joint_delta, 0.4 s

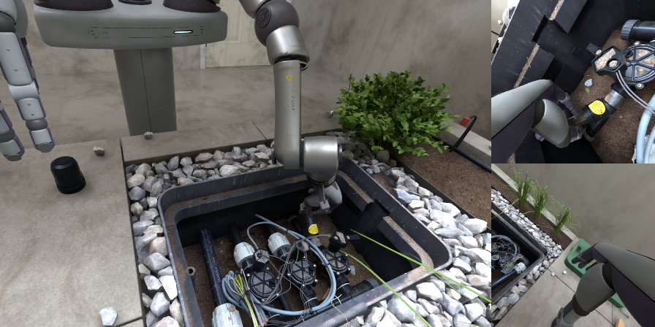R joints 6 35 101 107 -13 -124, 558 -239 816, 0 0 -100, 100 0 0, 106, tips 16 -12 136, 28 115 137, 6 116 138, -18 116 134. L joints 7 104 41 -61 56 107, 575 271 420, -32 -16 -93, -26 -93 25, 18, tips 16 -34 136, 24 -68 138, 5 -68 138, -11 -28 71. Camera 875 -184 967, -63 45 -63, 50 86 11

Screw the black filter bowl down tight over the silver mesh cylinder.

L509476550495462538485t502479492i499513496m500510496r500500500
